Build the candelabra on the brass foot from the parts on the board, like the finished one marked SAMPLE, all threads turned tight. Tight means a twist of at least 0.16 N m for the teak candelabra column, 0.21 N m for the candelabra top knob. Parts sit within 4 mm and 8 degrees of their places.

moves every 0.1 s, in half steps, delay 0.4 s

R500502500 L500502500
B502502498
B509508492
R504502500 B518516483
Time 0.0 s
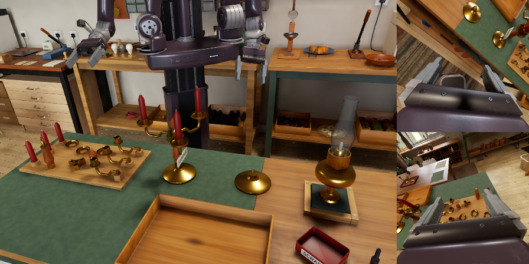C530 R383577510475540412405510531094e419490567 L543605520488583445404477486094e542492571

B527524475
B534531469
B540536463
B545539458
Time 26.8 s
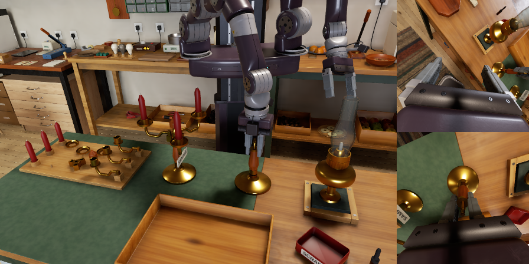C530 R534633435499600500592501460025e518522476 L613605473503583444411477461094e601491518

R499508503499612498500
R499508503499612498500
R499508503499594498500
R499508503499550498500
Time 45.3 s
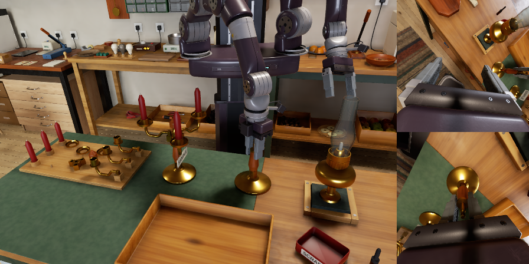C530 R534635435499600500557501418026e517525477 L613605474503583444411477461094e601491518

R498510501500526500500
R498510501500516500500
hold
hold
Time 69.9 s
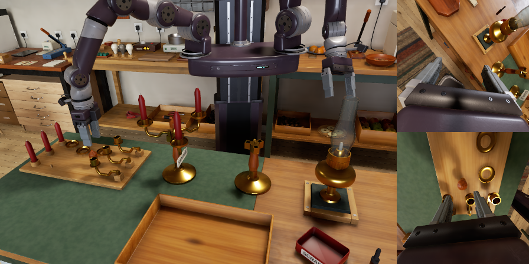C530 R396634465499600499517501599050e433523494 L613605474503583444411477461094e601491518

Le488500513
R503514501
R501536502
R500548500499500498500
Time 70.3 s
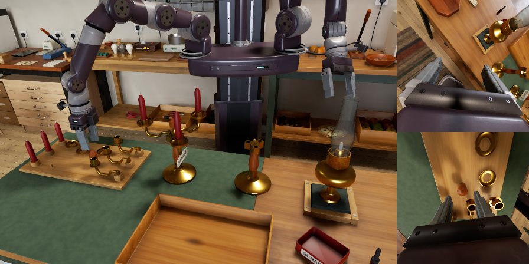C530 R394637465499600500520500598050e431528494 L613605474503583444411477461094e601491518

R500548500
R500542500
R501536502
R501524502
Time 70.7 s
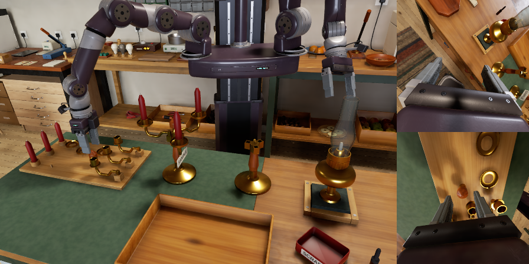C530 R394642465500600500520500598050e430532494 L613605474503583444411477461094e600491520

R501512502
R501502502
hold
hold
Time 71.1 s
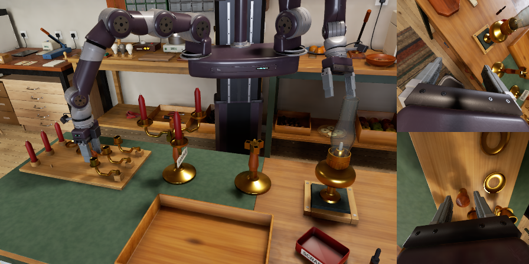C530 R394651465501600500520500598050e429540493 L613605474503583444411477461094e600491519

R503500501500500500460
R503500501500500500460
R501500502500500500461
hold
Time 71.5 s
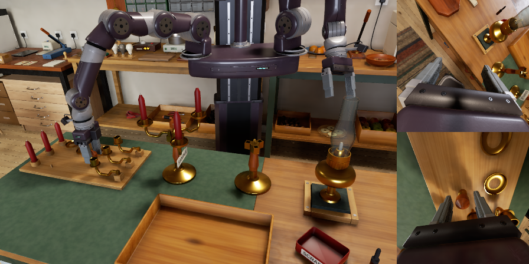C530 R394652465500600500520500598050e428541493 L613605474503583444411477461094e600491519

hold
hold
hold
hold
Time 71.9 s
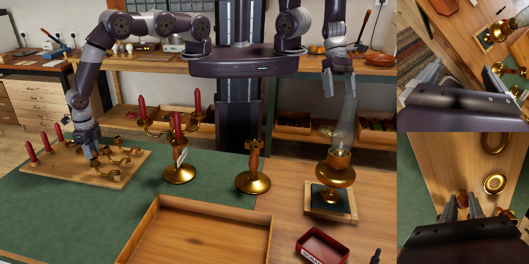C530 R394652465500600500520500598029e428541492 L613605474503583444411477461094e600491519

R503500501
R504498500
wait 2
R501496504
R501480504
R503458501501498502500
R511436496501490502500
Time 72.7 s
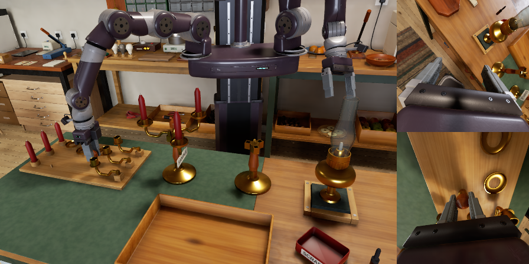C530 R394651465500600500520500598029e429541492 L613605474503583444411477461094e600491519

R519420488500480500500
R532408477500470500500
R545406467499462498500
R561416458499462498500
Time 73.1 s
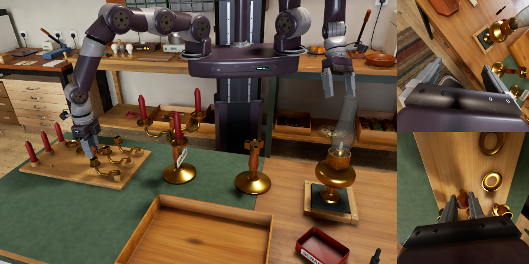C530 R394647465500600500520500598029e429536493 L613605474503583444411477461094e600491519

R571426452502464499500
R572440454502468499500
R567450458499472498500
R563458464499476498500
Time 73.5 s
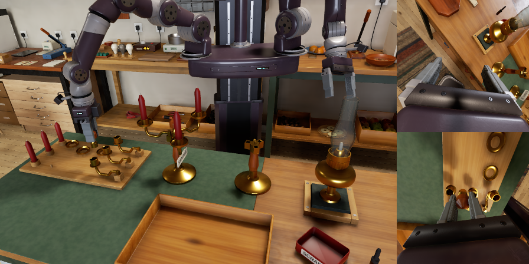C530 R402626459499600499495501600029e436521493 L613605474503583444411477461094e600491519

R566460467499478498500
R579456466499474498500
R591452468500468500500
R603450478500466500500
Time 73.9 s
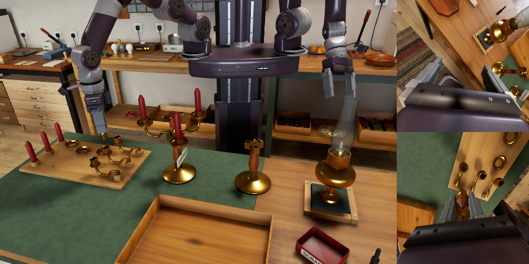C530 R416613449499600500473500596029e448511490 L613605473503583444411477461094e600491519

R606452490501468497500
R597460500501470497500
R587470506499472498500
R580476511499476498500
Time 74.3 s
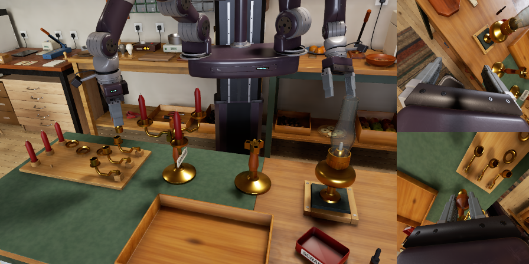C530 R433603442499600499453500588029e459503489 L613605474503583444411477461094e600491520

R578478512501476497500
R591480513502472499500
R606482511502470499500
R615486508499468498500
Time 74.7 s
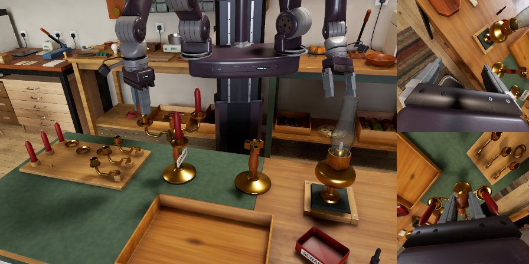C530 R452596441499600499437500578029e471495492 L613605474503583444411477461094e600491520

R616492503499466498500
R603500499501468497500
R591506496501474497500
R581510493499476498500
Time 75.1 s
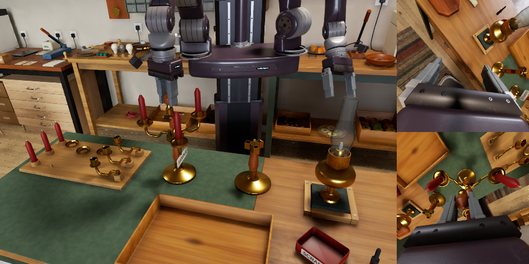C530 R474590443499600500421500561029e482490496 L613605474503583444411477461094e600491519

R581512491499476498500
R592516489499472498500
R604522486499468498500
R610530484499464498500
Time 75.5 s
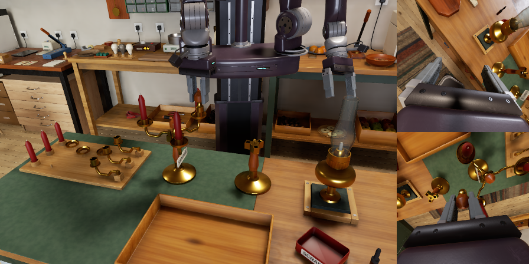C530 R496590443499600500409500542029e492489496 L613605474503583444411477461094e600491519

R605540482499462498500
R588550484499464498500
R568556486499470498500
R539556491499482498500
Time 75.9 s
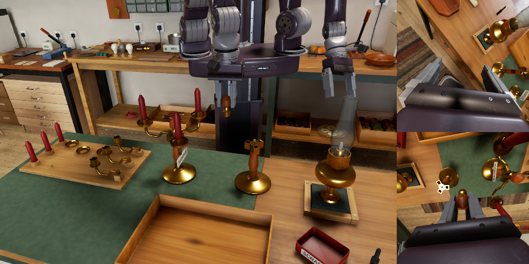C530 R513593440500600500403500524029e502493493 L613605474503583444411477461094e600491520

R512548497
R499528503
R497510503
hold
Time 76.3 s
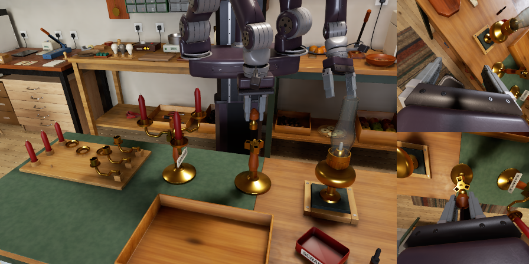C530 R534605436500600500400500497029e513502486 L613605473503583444411477461094e600491520

hold
hold
hold
R496502501
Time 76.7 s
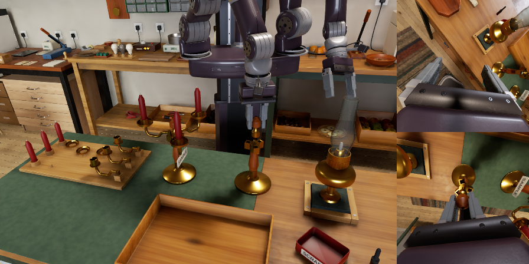C530 R534609435500600500400500496029e515506483 L613605474503583444411477461094e600491520

R494502502
hold
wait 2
R498504501
R498508501
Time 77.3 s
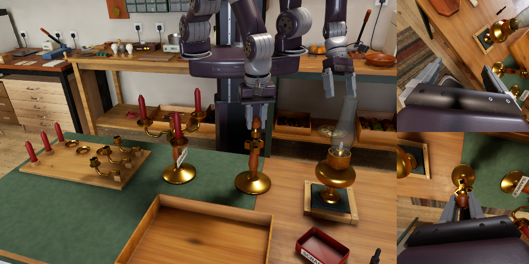C530 R534610435500600500400500496029e514506483 L613605474503583444411477461094e600491519

R498510501
R498512501
R498510501500500500500
R498508501
R498508501
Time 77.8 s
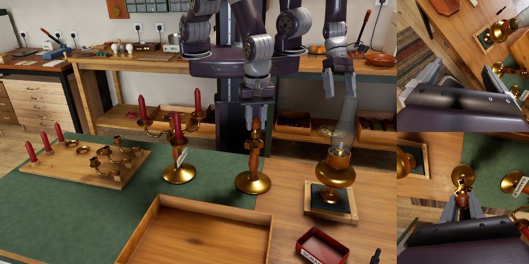C530 R534610435500600500400500496029e514506483 L613605474503583444411477461094e600491520

R498510501
R499510503
R499508503
R499508503
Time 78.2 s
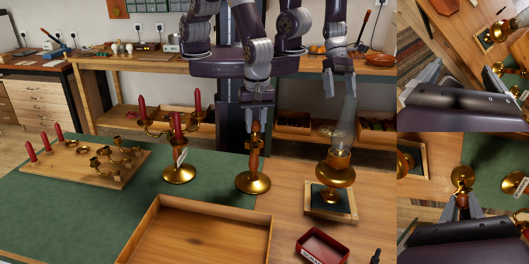C530 R534612435500600500400500496029e515508482 L613605474503583444411477461094e600491520

R497508503
R497510503
hold
R498502501
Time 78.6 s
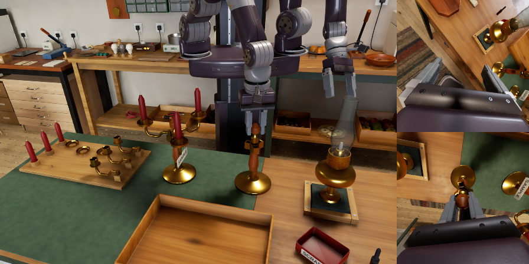C530 R534614435500600500400500496029e515509481 L613605474503583444411477461094e600491520

hold
hold
hold
hold
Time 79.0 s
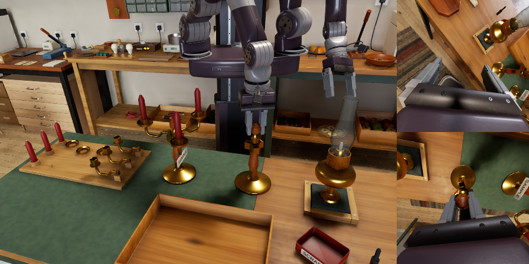C530 R534614435500600500400500496029e515509481 L613605474503583444411477461094e600491519

hold
R497502503500508500500
R497504503500546500500
R497506503500586500500
R497508503502604499500
R497508503502608499500
R497508503502608499500
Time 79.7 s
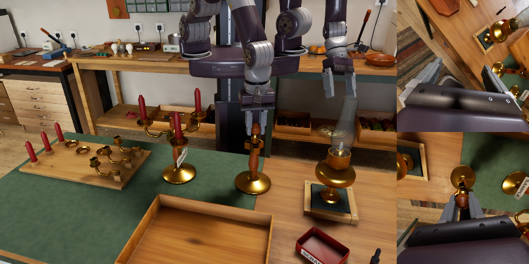C530 R534614435500600500400500497029e515509481 L613605474503583444411477461094e600491519

R499508503502608499500
R497508503499608498500
R497508503499610498500
R496508501502608499500
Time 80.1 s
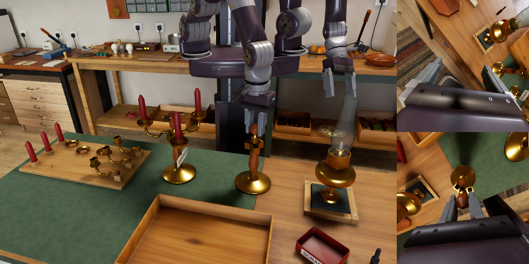C530 R534614435500600500423500564029e515509481 L613605474503583444411477461094e600491519

R496508501502608499500
R497508503502610499500
R497508503502608499500
R497508503501608497500
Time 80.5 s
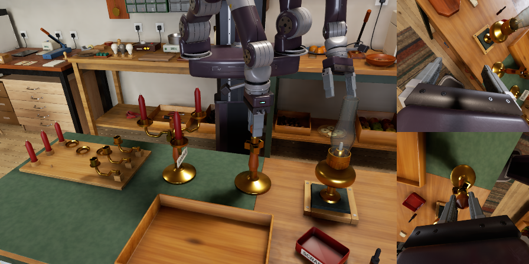C530 R534614435500600500494500600029e515509481 L613605474503583444411477461094e600491519

R497508503501608497500
R497508503502608499500
R497508503502608499500
R497508503501610497500
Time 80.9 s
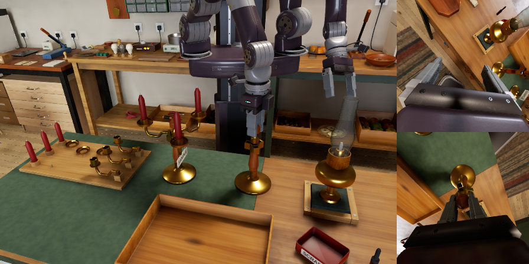C530 R534614435500600500568500573029e515509481 L613605474503583444411477461094e600491519

R497508503501610497500
R497506503501610497500
R497508503501608497500
R497508503501608497500
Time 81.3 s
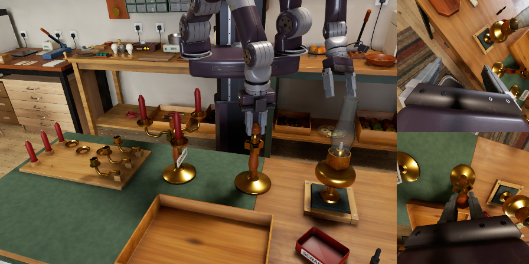C530 R534614435500600500600500501029e515509481 L613605474503583444411477461094e600491519

R497508503499610498500
R497506503500608500500
R497506503500608500500
R497508503499610498500
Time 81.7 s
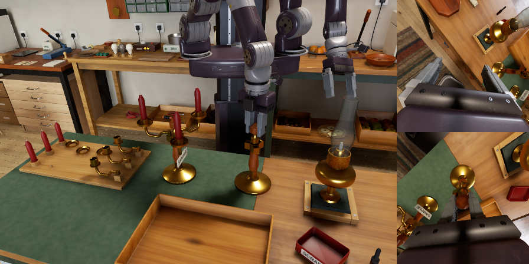C530 R534614435500600500569500428029e515509481 L613605474503583444411477461094e600491519

R497508503499608498500
R497508503502608499500
R497508503502594499513
R497508503500518500500
